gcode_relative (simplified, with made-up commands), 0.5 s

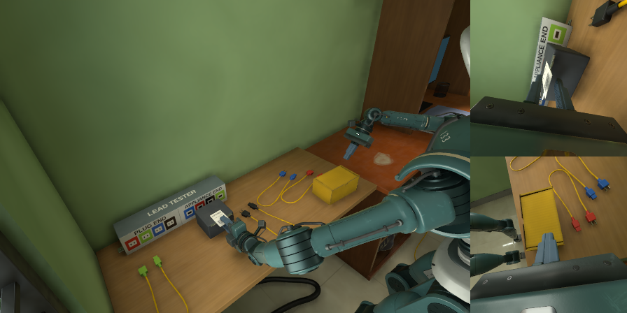R 478 -148 149, 5 61 -79, 100 -8 0, 0. L 581 457 74, 99 0 -13, -13 -1 -99, 25. Base. Camera -38 779 814, 71 -46 -54, -59 -80 -9

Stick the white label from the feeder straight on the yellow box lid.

T1 G91 G1 X0.0 Y0.0 Z0.0 A0.0 B0.0 C0.0 S0.3
T2 G91 G1 X0.3 Y0.1 Z0.1 A0.0 B0.0 C0.0 S0.3
